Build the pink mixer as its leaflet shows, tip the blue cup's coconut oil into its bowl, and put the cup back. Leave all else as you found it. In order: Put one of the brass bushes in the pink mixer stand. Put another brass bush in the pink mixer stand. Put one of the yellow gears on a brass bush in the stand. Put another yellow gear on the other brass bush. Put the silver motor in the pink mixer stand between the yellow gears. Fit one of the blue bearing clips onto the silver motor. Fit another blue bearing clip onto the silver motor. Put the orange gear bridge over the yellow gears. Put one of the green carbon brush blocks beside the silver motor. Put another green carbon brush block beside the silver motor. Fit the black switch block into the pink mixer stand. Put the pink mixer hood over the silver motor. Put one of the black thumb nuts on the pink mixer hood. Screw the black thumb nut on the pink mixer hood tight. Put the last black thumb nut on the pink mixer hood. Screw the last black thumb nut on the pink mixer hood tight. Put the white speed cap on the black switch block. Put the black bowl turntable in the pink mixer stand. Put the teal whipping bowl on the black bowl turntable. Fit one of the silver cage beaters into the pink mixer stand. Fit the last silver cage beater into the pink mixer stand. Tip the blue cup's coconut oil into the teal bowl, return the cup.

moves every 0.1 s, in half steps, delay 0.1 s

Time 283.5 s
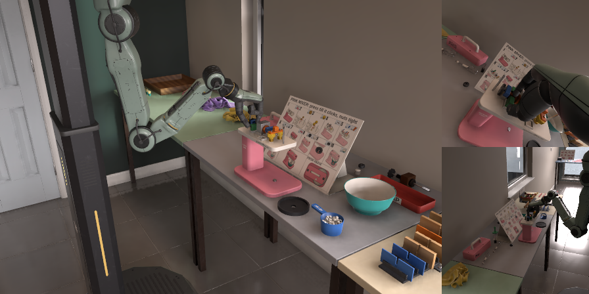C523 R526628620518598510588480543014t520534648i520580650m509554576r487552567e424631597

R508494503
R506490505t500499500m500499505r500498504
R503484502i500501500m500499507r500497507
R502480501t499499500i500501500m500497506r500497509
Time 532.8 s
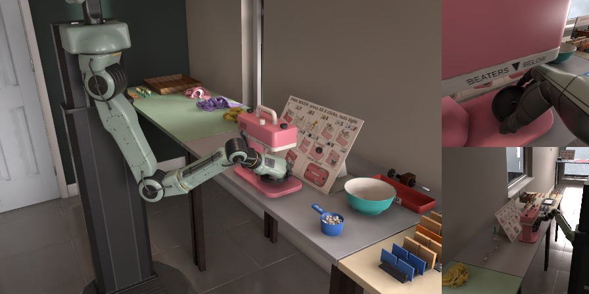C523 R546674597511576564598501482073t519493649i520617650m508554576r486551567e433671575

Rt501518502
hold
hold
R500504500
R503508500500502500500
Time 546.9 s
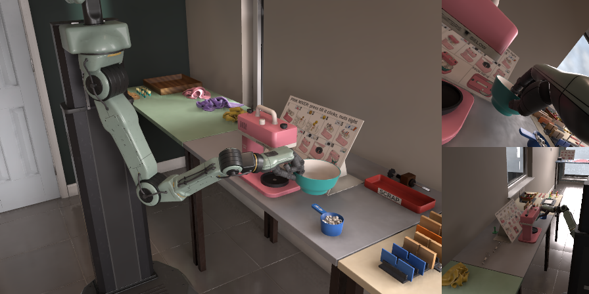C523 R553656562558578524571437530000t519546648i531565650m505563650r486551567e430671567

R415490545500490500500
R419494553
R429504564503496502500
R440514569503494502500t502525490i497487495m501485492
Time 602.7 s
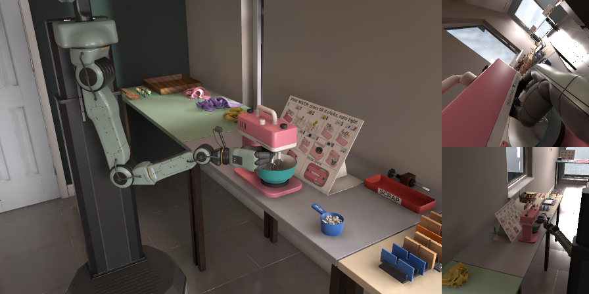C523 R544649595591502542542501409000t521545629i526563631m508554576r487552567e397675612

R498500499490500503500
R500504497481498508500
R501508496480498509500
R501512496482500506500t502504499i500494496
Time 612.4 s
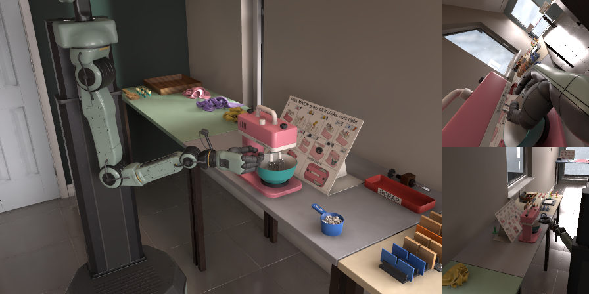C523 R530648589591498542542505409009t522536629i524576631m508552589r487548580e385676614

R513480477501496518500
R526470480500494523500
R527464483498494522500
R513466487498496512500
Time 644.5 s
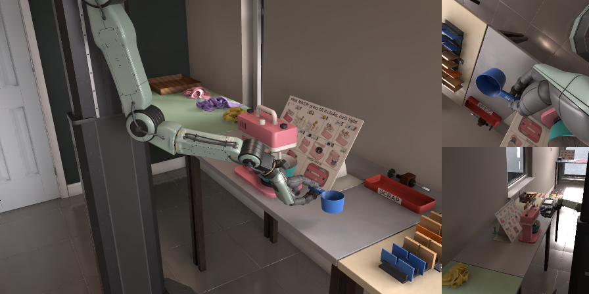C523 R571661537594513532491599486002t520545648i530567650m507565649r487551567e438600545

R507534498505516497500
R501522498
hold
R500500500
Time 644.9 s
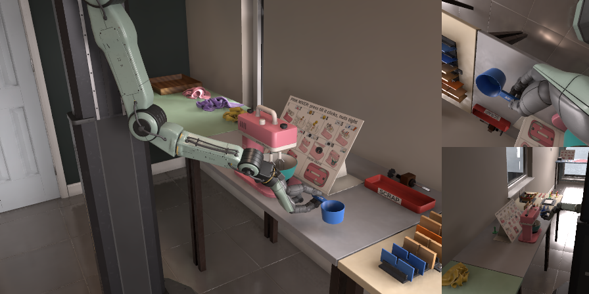C523 R572665536596511525491599489002t520545648i530567650m507565649r487551567e440600545

hold
Rt503533484m500487493
R500508500500502503500t502528488i498488496m500489495
R500516500501502506500t501524490i499490496m500491496
R502520501500500510500t501522492i499491497m499492497
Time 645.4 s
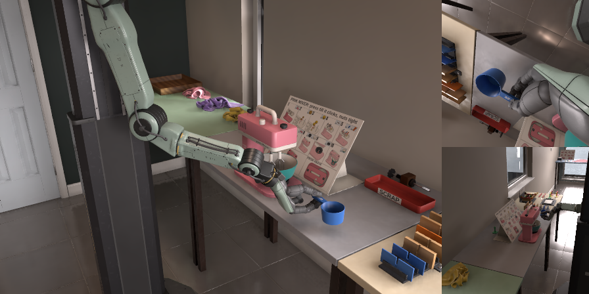C523 R572667536596513525489599489002t520545648i531567650m508566649r487551567e441599545

R502518501500500510500t500520492i499492497m499493497
R502516501500500513500t500519493i498494498
R504512501499500514500t500518493m499494497
R506510502499500514500t500517494
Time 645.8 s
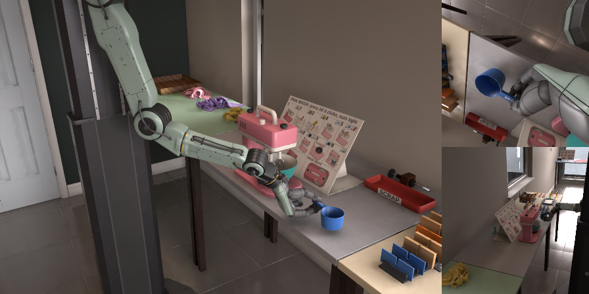C523 R573671536594522525480597489003t520544648i530567650m508566649r487551567e445598544

R506512502500500516500
R507508501499500517500t500516494
R506508499499498520500m500495498
R507508501499498520500i499494498
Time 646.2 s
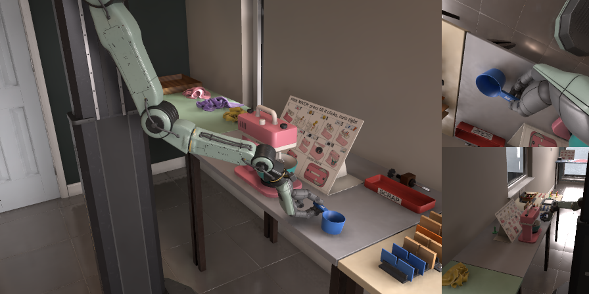C523 R574674536590534525468594489003t519544648i530567650m508566649r487551567e452596544

R507506501501500518500
R504502501500500513500
R502500501t501515495m499492497
hold
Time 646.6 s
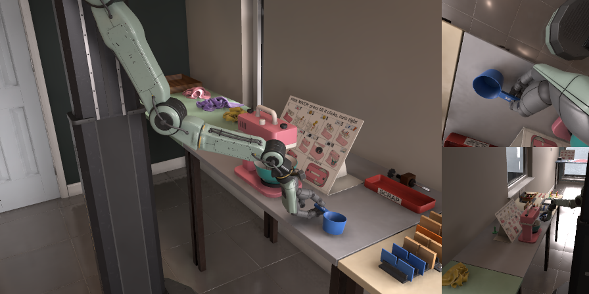C523 R575675537587543525459590488004t519545648i530567650m508568650r487551567e457594543

hold
hold
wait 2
Rt501511496i500496498m500494497
Rt500504499i500499500m500498499
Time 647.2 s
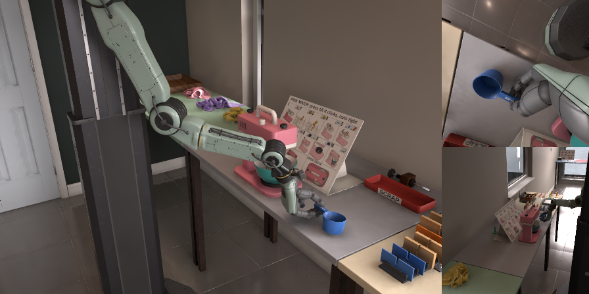C523 R575675537587543525459590488004t519544648i530567650m508568650r487551567e457594543

Rt500499500i500501500m500501500
hold
R501498498i500501500m500501500
Rt500499500i500501500m500501500
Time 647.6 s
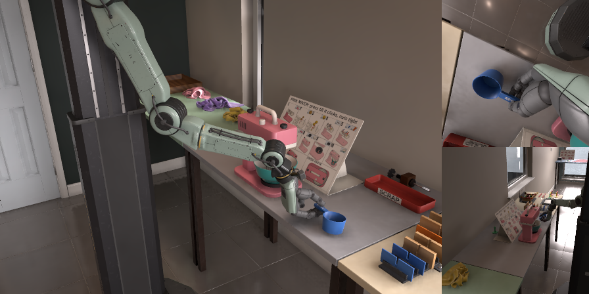C523 R575675537587543525459590488007t519542649i531568650m508569651r487551567e457594543

Rt500497500i500503500m500503500
R500500500t500493500i500508500m500507500r500499503
Rt501492500i500510499m500507499r500497507
Rt501496500i500506500r500498509
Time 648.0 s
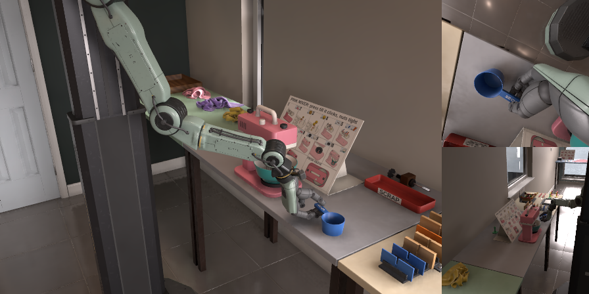C523 R575675537587543525459590488017t519538648i531574650m508574651r487551569e457594543

Ri500502500
Rr500500505
Ri500499500
Rr500500502
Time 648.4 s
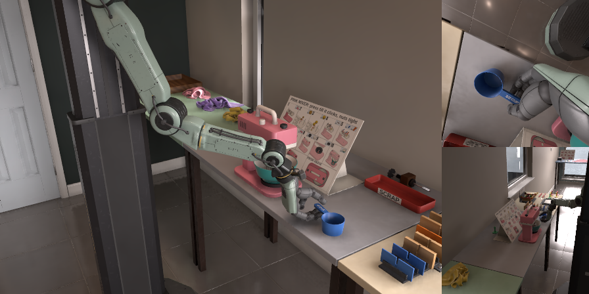C523 R575675537587543525459590488023t519535648i531578650m508577650r487549578e457594543

Rr500500501
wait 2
R485500496
R472498493
R465494490
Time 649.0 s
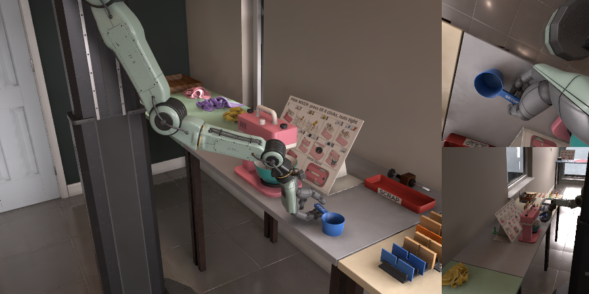C523 R573675536587543525459590488023t520535648i531577650m508577650r487549579e453596543

R465488490
R469480491
R475470493
R482454496
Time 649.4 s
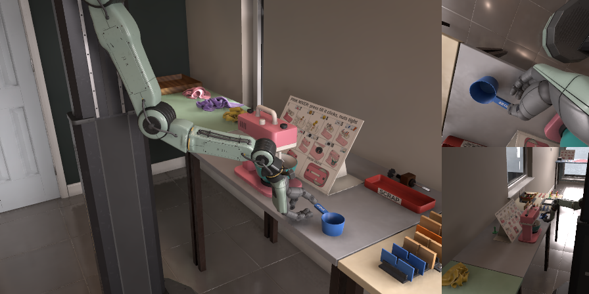C523 R566672534587543525459590488023t520535648i531577650m508577650r487549579e445598544

R490440497
R490430497
R492428497
R494442498
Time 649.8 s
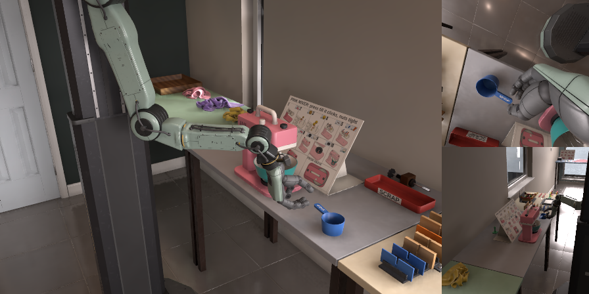C523 R562658533587543525459590488023t520535648i531577650m508577650r487549579e440599545

R496460499
R498480499
hold
R501498498501500498500
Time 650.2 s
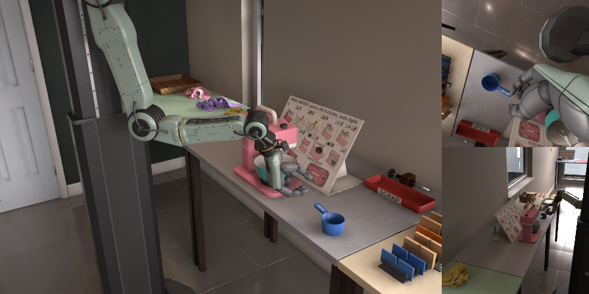C523 R561650533587543525459590488023t520535648i531577650m508577650r487549579e439600545

hold
R500500500
hold
hold
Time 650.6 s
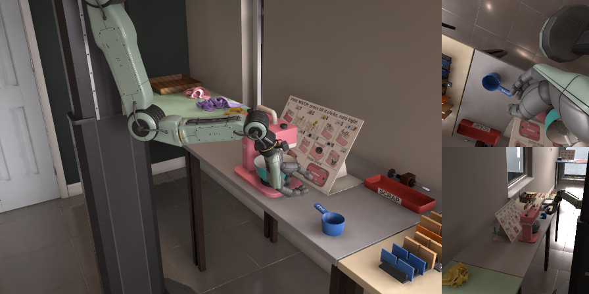C523 R562650533587542525459591489023t520535648i531577650m508577650r487549579e439600545

hold
hold
hold
hold
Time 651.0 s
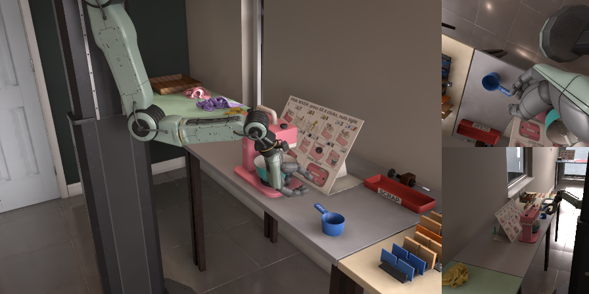C523 R562650533587542525459591489023t520535648i531577650m508577650r487549579e439600545

hold
hold
hold
hold
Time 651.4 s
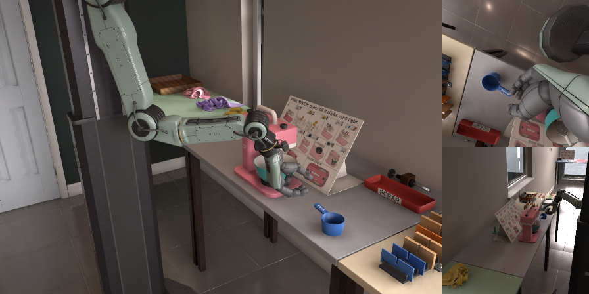C523 R562650533587542525459591489023t520535648i531577650m508577650r487549579e439600545

done
